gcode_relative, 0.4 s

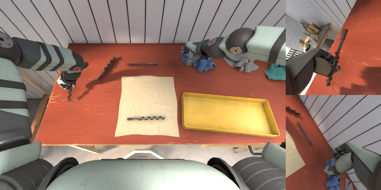R 573 -200 1031, 13 4 -99, 96 26 14, 42, tips 13 12 104, 18 67 105, 3 67 105, -10 67 102. L 505 379 887, 0 0 -100, -29 -96 0, 8, tips 13 -28 103, 18 -49 105, 3 -49 105, -10 -50 102. Base. Head 0 62. Camera 120 0 1514, 47 0 -88, 0 -100 0

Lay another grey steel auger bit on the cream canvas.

T2 G91 G1 X0.3 Y-0.2 Z10.4 A0.0 B0.0 C0.0 S0.0
T2 M100 (index) -0.2 0.9 0.0
T2 M100 (middle) -0.4 1.5 -0.5
T2 M100 (ring) -0.2 0.9 -0.7
